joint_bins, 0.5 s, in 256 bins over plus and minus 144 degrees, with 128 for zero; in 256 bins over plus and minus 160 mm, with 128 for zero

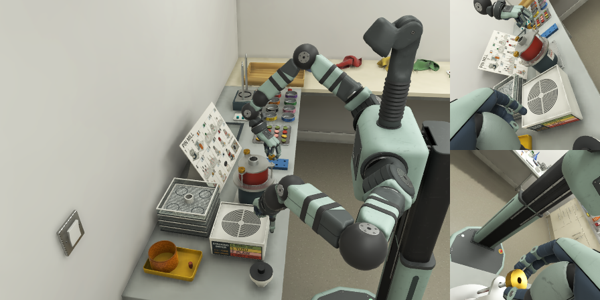R joints 131 18 7 96 4 -69 -157, 415 -233 240, 0 1 -100, -87 50 1, 20, tips 13 22 105, 19 55 105, 4 55 105, -9 36 47. L joints 132 72 56 132 48 -13 -85, 389 198 293, 0 0 -100, -49 87 0, 41, tips 13 -2 104, 12 -76 106, 5 -37 63, -8 -34 56. Torso joints 817. Base. Camera 303 1048 1118, 19 -81 -55, -98 -20 -5

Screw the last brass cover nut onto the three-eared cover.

127 128 128 128 128 129 128 16 128 128 128 128 128 128 128 128 128 128 128 128 128 128 128 128 128 128 128 130 128 128 128 128 128 128 128 128 128 128 128 128 128 128 128 128
